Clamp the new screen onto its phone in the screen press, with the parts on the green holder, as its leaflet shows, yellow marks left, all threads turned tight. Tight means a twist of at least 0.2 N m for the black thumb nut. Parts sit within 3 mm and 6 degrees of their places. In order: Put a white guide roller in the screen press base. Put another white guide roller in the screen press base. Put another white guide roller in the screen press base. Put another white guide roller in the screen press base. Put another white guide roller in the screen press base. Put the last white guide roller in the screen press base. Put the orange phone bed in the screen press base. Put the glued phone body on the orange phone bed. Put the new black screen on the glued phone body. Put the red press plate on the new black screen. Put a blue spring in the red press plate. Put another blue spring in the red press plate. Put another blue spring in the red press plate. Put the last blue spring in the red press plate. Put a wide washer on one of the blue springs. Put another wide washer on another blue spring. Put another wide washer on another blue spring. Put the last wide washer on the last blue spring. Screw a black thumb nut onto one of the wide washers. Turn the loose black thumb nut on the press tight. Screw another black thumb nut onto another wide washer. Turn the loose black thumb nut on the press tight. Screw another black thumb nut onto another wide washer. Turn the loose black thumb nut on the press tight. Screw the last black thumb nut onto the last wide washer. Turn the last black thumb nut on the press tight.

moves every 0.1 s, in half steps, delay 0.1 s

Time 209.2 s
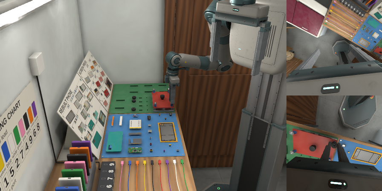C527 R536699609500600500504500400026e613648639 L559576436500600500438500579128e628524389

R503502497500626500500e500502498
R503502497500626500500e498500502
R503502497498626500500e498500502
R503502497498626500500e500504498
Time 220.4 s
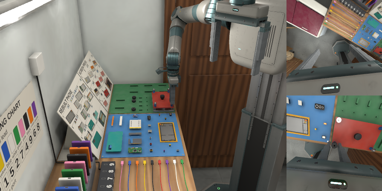C527 R536699609501600500495500600026e554588679 L559576436500600500438500579128e629524389

R502498498500618502500
R502498498500632502495
R502498498500634502500
R502498498500634500500
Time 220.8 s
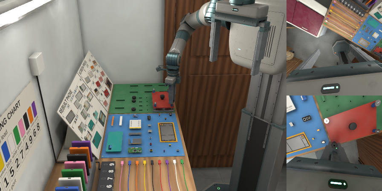C527 R536699609501600500552499586026e571601679 L559576436500600500438500579128e629524389

R502498498498634500500
R502498498498634502500e613602437
R502500500500634502500
R502500500500634502500
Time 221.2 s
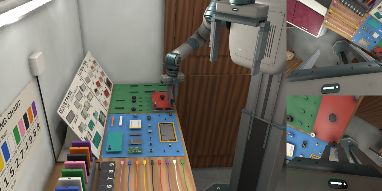C527 R536699608501600500598499520026e591619671 L559576436500600500438500579128e628524389

R502500500500634502500e586602400
R502500500500634502500
R502500498498634502500
R502500498498634500500e554592375
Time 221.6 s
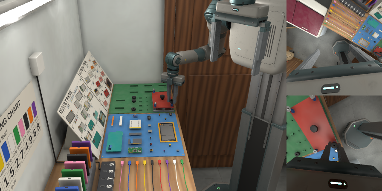C527 R536699609500600500580500441026e607636655 L559576436500600500438500579128e628524389

R502500500500632500500e540582378
R504500499500630500500e519550422
R504502499500628500500e507520468
R504502499500628500500e500506492
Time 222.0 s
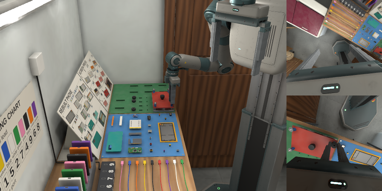C527 R536699609500600500511500401025e615650635 L559576436500600500438500579128e628524389

R504502499500628500500e497498503
R503502497500628500500e500500498
R503502497500628500500e498498502
R503502497498628500500e498502500
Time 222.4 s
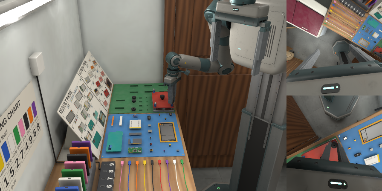C527 R536699609500600501436500423025e615650634 L559576436500600500438500579128e628524389

R503502497498628500500e498502500
R503502497498628500500e497498505
R503502497498626500500e500500498
R503502497498626500500e503516469
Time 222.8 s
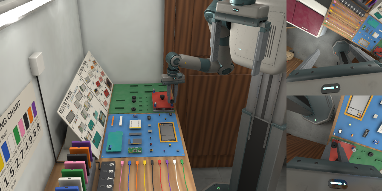C527 R536699609500600501400500492025e615651634 L559576436500600500438500579128e628524389

R502502498498628500500
R502502498498630500500
R501502496500620500500e504552380
R501502496500578500500
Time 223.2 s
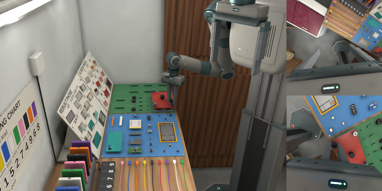C527 R536699609500600501424500565025e616656623 L559576436500600500438500579128e628524389

R502502498498536500500
hold
hold
hold
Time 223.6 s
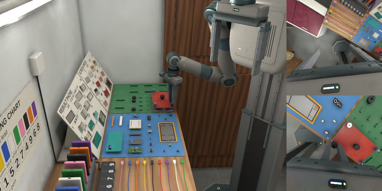C527 R536699609500600501451500587025e616660613 L559576436500600500438500579128e628524389

R500500498500456500510e496470581
R500500498500410500500
R502500502500378500500e483424658
R503500503498368498500
